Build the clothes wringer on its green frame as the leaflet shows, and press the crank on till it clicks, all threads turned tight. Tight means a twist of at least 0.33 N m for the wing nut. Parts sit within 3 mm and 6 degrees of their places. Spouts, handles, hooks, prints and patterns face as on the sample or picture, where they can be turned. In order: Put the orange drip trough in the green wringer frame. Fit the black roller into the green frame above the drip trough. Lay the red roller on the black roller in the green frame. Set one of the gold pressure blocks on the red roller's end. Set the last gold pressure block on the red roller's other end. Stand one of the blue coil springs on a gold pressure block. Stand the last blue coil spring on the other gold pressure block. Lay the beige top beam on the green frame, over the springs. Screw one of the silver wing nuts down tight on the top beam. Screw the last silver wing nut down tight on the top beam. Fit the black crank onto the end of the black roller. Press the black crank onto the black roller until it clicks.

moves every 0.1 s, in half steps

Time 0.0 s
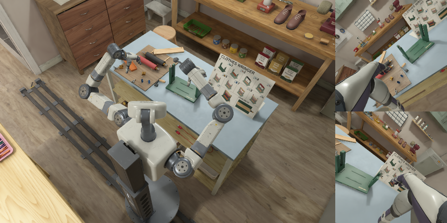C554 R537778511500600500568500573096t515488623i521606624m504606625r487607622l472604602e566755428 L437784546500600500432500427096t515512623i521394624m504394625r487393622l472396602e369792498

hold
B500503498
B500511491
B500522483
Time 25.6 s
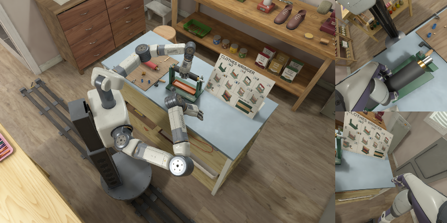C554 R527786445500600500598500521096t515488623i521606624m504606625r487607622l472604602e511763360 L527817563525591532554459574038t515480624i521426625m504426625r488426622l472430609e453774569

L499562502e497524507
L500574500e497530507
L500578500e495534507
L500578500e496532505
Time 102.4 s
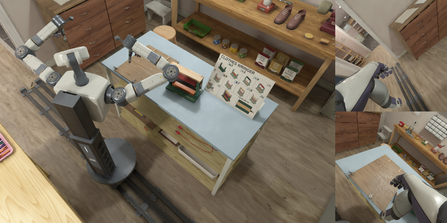C554 R431790575475596492540518590078t515500624i521593625m504594625r488594622l473594607e500766514 L289795641498600500570501429074t515498624i521409625m504409625r488409622l472407608e251776569

R379506463466506581500t500513500i500488500m500488500r500488500l500487502
R380490462460512585500t500514500i500489500m500488500r500488500l499489500e502534511
R390474463458516585500t500512500i500489500m500488500r500488500
R403458468455518581500t500510500i500489500m500488500r500488500l500492499
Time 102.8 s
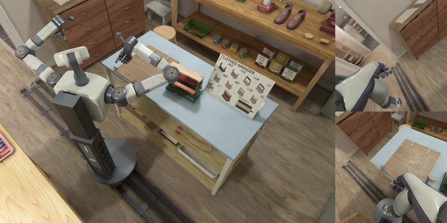C554 R407788567429566475525557578047t515516624i521578626m504579625r488579622l473579609e500773516 L289795641498600500570501429074t515498624i521409625m504409625r488409622l472407608e251776569

R414448473452522578500t500502500i500498500m500499500r500494500l500496500
R427436484447524576500t501516497i500491498m500496499r500496500l500495500
R436428492443528574500t500503500i500497500m500497500
R451424504442528572500t500503500i500497500m500497500e502528501
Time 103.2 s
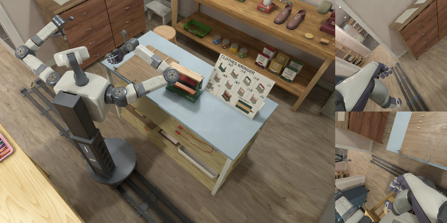C554 R391775563404514475499586552027t516528623i521569625m504572625r488571622l472573609e500780518 L289795641498600500570501429074t515498624i521409625m504409625r488409622l472407608e251776569

R464428514440530567500t501515496i500490498m500493499e500522500
R479426531433532566500t500498500i500501500m500499500e500522500
R490426541428534569500e500520500
R501436548432532564500e501516496
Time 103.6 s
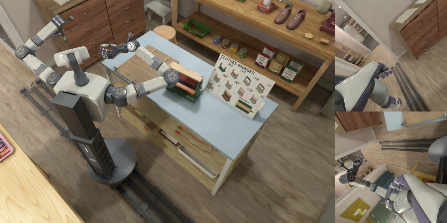C554 R385758569407464502465592515025t515528623i521568625m504569625r488571622l472573609e500784518 L289795641498600500570501429074t515498624i521409625m504409625r488409622l472407608e251776569

R510452547438528553500e502510494
R519464555437528551500e503504493
R527470564433530551500e506498491
R536482572428532553500e507490488
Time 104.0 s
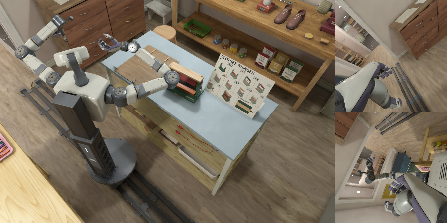C554 R389749581428443539435575488031t515524624i521570625m504570625r488571622l472573609e501784517 L289795641498600500570501429074t515498624i521409625m504409625r488409622l472407608e251776569

R542494574426532553500e507478483 Le500496500
R546512574424532552500e508468480
R548526570425532550500
R551540567423532549500
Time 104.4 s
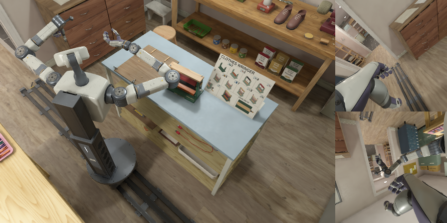C554 R399751597459454579411537475031t515524624i521570625m504570625r488571622l472573609e502779514 L289795641498600500570501429074t515498624i521409625m504409625r488409622l472407608e251776569

R551550563423530547500
R552564555422530545500
R551574546423532543500
R547584533425532539500
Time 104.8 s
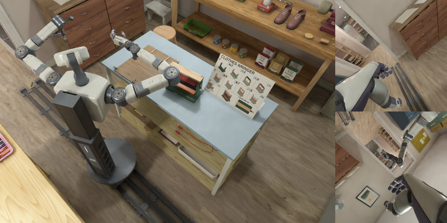C554 R410764609487493599401497486031t515524624i521570625m504570625r488571622l472573609e502768510 L289795641498600500570501429074t515498624i521409625m504409625r488409622l472407608e251776569

R543590523427532538500
R541600512423532538500
R539608500419534537500
R534612485418534534500
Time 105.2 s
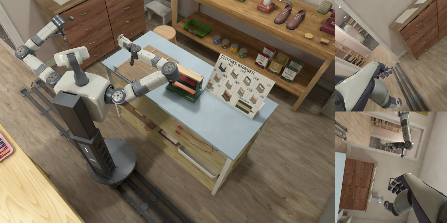C554 R418782611501535593404474511031t515524624i521570625m504570625r488571622l472573609e499757508 L289795641498600500570501429074t515498624i521409625m504409625r488409622l472407608e251776569

R527610474421534531500
R522606461422532530500
R519600452423532526500e450416506
R513580451434526521500e445418509
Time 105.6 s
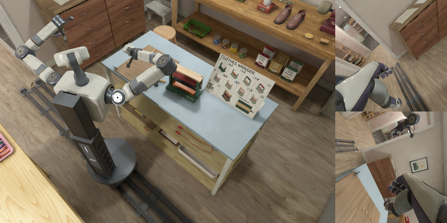C554 R424807603507582556419472551031t515524624i521570625m504570625r488571622l472573609e492742509 L289795641498600500570501429074t515498624i521409625m504409625r488409622l472407608e251776569

R507558455449522515500
R505544461459518512500e460450508
R503542460462516509500e482480508
R503544458460516510500e510516506
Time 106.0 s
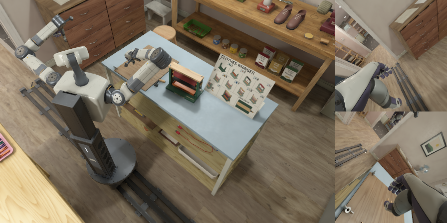C554 R425818594505596528429483568031t515524624i521570625m504570625r488571622l472573609e485733510 L289795641498600500570501429074t515498624i521409625m504409625r488409622l472407608e251775569

R501546447453518510500e533546504
R500546444453516510500e542560503
R500540461469510507500e530550505
R500540485e519538512
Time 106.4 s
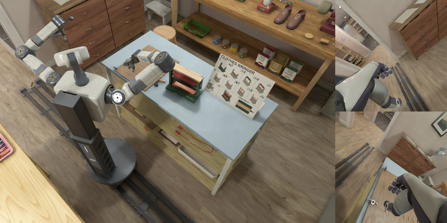C554 R425826584500600501436499577031t515524624i521570625m504570625r488571622l472573609e491742511 L289795641498600500570501429074t515498624i521409625m504409625r488409622l472407608e251775569

R499554497e515542521
R498570499e520558527
R500578500e522574526
R502572501e522576520
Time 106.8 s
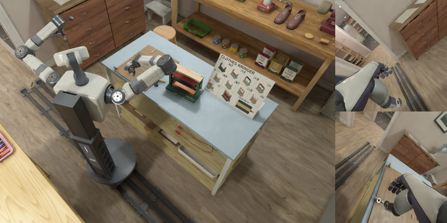C554 R425838583500600500436500577031t515524624i521570625m504570625r488571622l472573609e494752515 L289795641498600500570501429074t515498624i521409625m504409625r488409622l472407608e251775569

R502556501e519564512
R500536500e510540508
R498518499500500500500e505520504
hold
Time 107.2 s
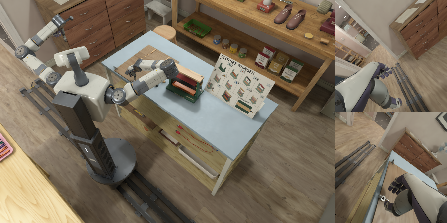C554 R425847583500600500437500577031t515524624i521570625m504570625r488571622l472573609e497761517 L289795641498600500570501429074t515498624i521409625m504409625r488409622l472407608e251776569

hold
hold
R500514500500506500500e506522502
R502528501500510500500e510544502
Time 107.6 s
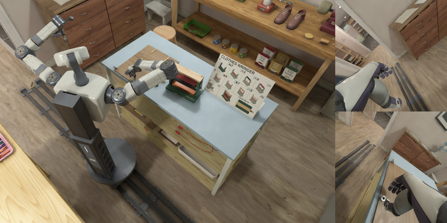C554 R425848583500600500438500579031t515524624i521570625m504570625r488571622l472573609e497762517 L289795641498600500570501429074t515498624i521409625m504409625r488409622l472407608e251775569

R502542501500510500500e511560504
R502544501500506500500t500504500i500495500m500494500r500494500l500494500e509558504
R500540500t500510500i500489500m500489500r500488500l500488500e504546506
R500534500t500510500i500489500
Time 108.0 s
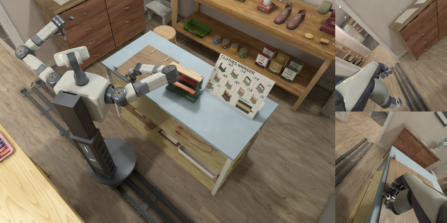C554 R425856584500600500441500581018t515530624i521563625m504562625r487563622l472564609e499773518 L289795641498600500570501429074t515498624i521409625m504409625r488409622l472407608e251775569

R500520500t500503499i500498499m500499499r500495500l500495500
Rt500497500i500499500m500498500r500498500l500499500
R500502500t500503499i500497499m500498500r500495500l500496500
Rt501510497i500493498m500496499r500499500l500499500
